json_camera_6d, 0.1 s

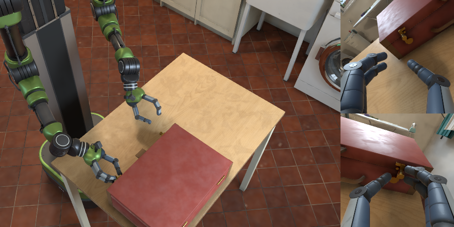R -210 234 1373, 75 65 -16, -51 40 -76, 24, tips 0 -20 145, 12 23 147, -12 20 147. L -73 12 1536, 68 73 1, -72 66 20, 39, tips 0 29 145, 12 -28 147, -12 -28 147. Base. Camera 1323, 5 -62 -79
{"right": {"position": [-0.210, 0.234, 1.373], "rotation": [0.428, -0.653, -0.625, -0.510, 0.396, -0.763], "gripper": 0.024, "thumb": [0.000, -0.020, 0.145], "index": [0.012, 0.023, 0.147], "middle": [-0.012, 0.020, 0.147]}, "left": {"position": [-0.073, 0.012, 1.536], "rotation": [-0.137, 0.142, -0.980, -0.722, 0.663, 0.197], "gripper": 0.039, "thumb": [0.000, 0.029, 0.145], "index": [0.012, -0.028, 0.147], "middle": [-0.012, -0.028, 0.147]}, "base": [0.000, 0.000, 0.000]}

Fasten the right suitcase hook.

{"right": {"position": [-0.220, 0.225, 1.378], "rotation": [0.455, -0.650, -0.608, -0.499, 0.379, -0.779], "gripper": 0.025, "thumb": [0.000, -0.022, 0.145], "index": [0.012, 0.021, 0.146], "middle": [-0.012, 0.021, 0.147]}, "left": {"position": [-0.073, 0.012, 1.536], "rotation": [-0.137, 0.142, -0.980, -0.722, 0.663, 0.197], "gripper": 0.040, "thumb": [0.000, 0.029, 0.145], "index": [0.012, -0.027, 0.147], "middle": [-0.012, -0.027, 0.146]}, "base": [0.000, 0.000, 0.000]}
